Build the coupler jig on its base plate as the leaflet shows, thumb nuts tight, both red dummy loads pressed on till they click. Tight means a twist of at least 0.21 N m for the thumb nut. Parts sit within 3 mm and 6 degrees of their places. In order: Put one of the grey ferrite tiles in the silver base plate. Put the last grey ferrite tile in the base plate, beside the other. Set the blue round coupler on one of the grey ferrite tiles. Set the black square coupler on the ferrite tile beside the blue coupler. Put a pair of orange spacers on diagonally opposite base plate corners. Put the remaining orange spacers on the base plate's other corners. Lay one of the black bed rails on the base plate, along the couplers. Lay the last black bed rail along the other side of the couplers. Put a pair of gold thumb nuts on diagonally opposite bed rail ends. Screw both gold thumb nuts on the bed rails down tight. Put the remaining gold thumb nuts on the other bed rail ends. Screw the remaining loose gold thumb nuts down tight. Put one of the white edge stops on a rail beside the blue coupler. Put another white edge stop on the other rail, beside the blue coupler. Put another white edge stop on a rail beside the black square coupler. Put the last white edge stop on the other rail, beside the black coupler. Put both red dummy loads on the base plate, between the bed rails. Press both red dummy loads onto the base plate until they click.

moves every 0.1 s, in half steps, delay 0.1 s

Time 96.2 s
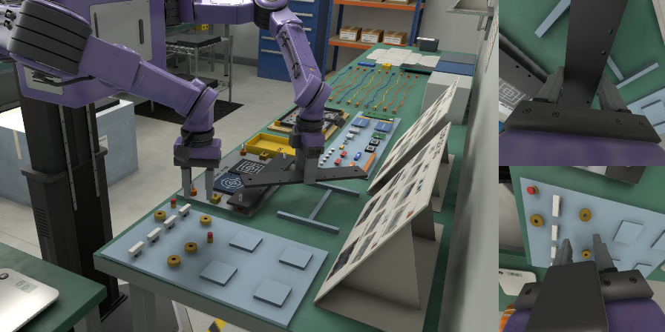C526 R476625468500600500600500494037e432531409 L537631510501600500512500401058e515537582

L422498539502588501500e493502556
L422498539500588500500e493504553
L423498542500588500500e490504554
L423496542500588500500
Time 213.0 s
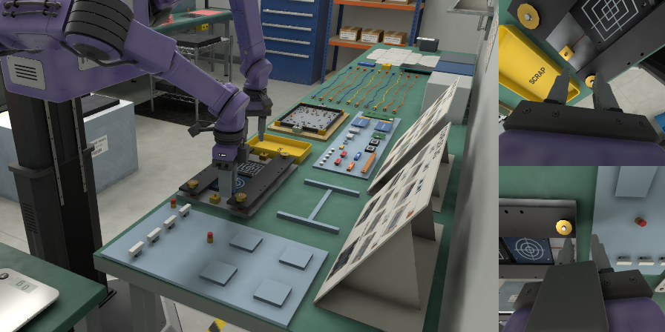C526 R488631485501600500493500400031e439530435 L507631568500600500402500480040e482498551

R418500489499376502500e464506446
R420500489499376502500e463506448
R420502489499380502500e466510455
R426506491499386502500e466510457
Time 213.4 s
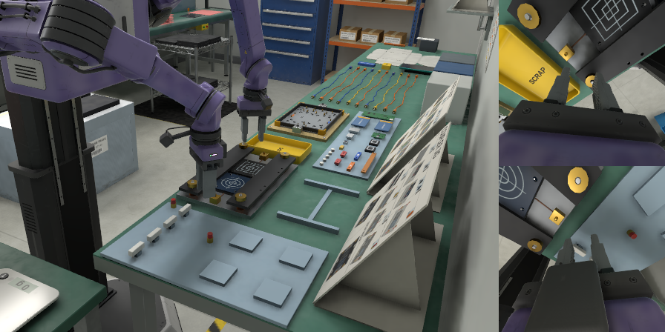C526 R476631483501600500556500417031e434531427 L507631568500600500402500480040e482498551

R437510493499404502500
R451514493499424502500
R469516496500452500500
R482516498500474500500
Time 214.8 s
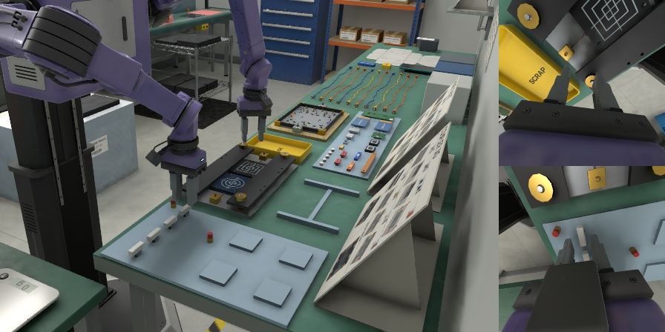C526 R466638482500600500590500455031e431537423 L507631568500600500402500480040e482498551

R499532502
R500518500
hold
R500502500
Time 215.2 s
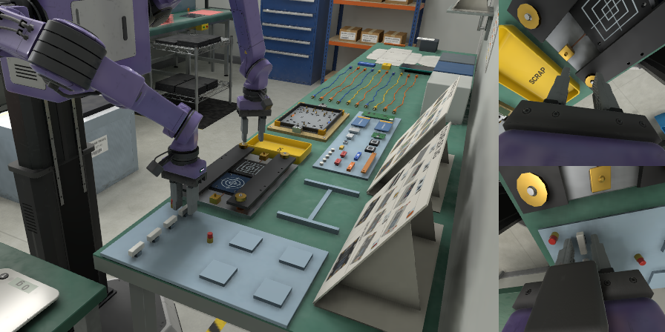C526 R466643482500600500590500455031e432540424 L507631568500600500402500480040e483498551

R500500500500500500469
hold
R500500500
hold
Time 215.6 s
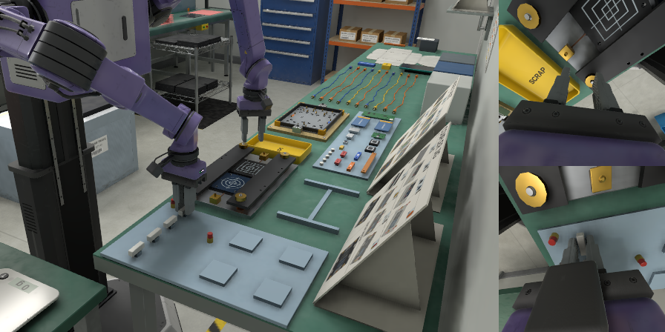C526 R466643482500600500590500455011e432540424 L507631568500600500402500480040e483498551

hold
R500492500
R500484500
R500466500
R501450503
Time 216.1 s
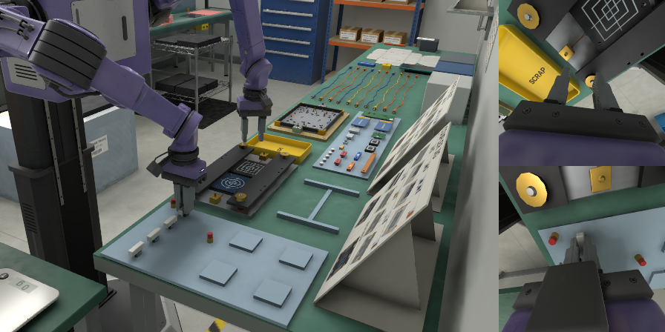C526 R466642482500600500590500456010e431538424 L507631568500600500402500480040e483498551

R501438516
R504436532e506464509
R507448561e524476531
R511462586e542488556
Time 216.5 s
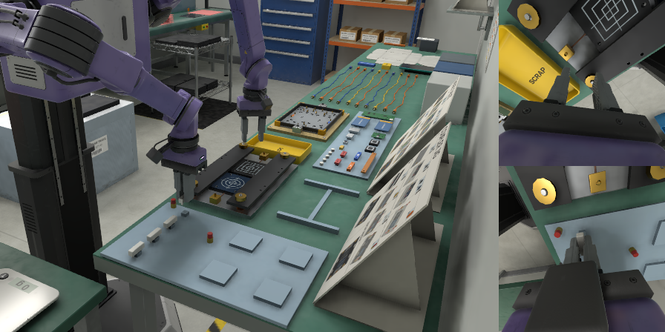C526 R467633485500600500590500455010e432532425 L507631568500600500402500480040e482498551

R514480610e556496577
R517490626500498500500e562508594
R518498636e561516605
R518500639e554522608
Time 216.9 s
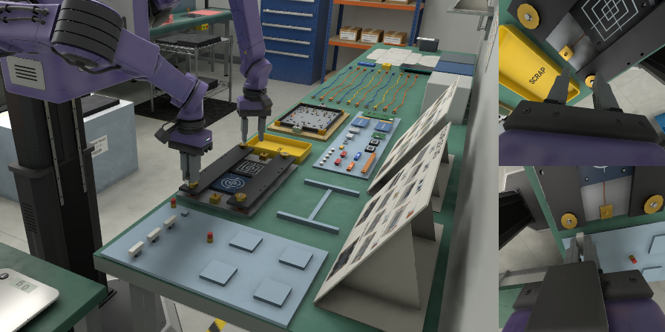C526 R469630499500600499590500456010e439532434 L507631568500600500402500480040e482498551

R516506628
R515512612
R511520583
R507524556
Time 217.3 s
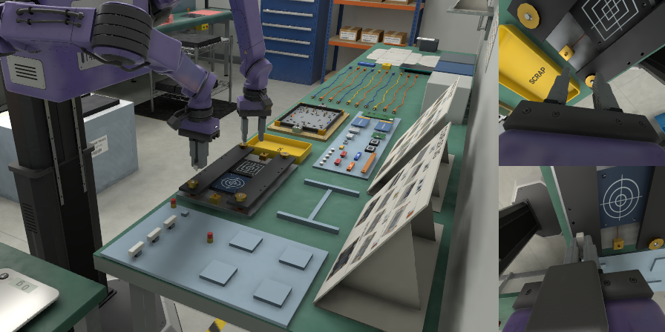C526 R472631521500600499590500456010e448536454 L507631568500600500402500480040e483498551

R504524529
R503520514
hold
R500506500
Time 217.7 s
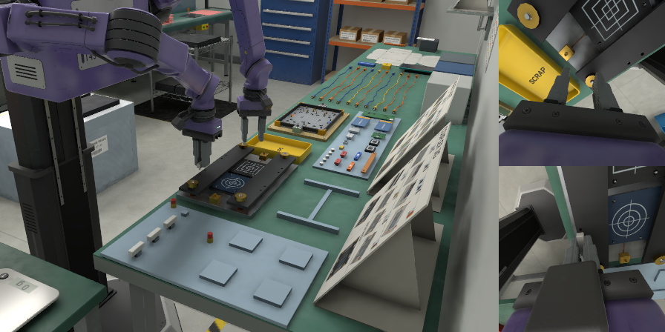C526 R473634527500600500590500456010e449538458 L507631568500600500402500480040e483498551

hold
hold
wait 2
R500504500
R502506501
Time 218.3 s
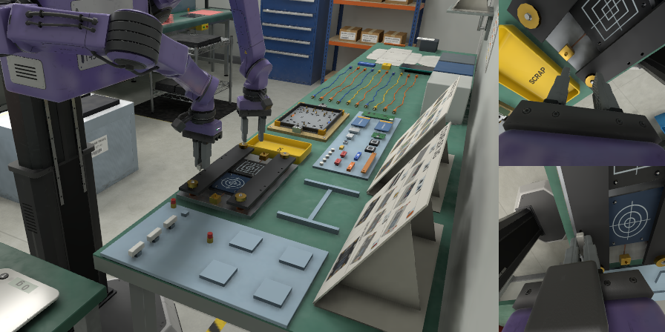C526 R473635527500600500590500456010e449539458 L507631568500600500402500480040e483498551

R501510503
R499512502
R499514502e500516500
R500514500
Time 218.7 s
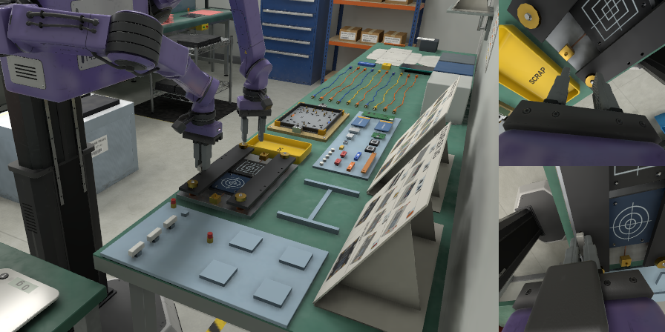C526 R473636527500600500590500456010e449540458 L507631568500600500402500480040e483498551

R500514500
R500512500
R500510500
R500506500
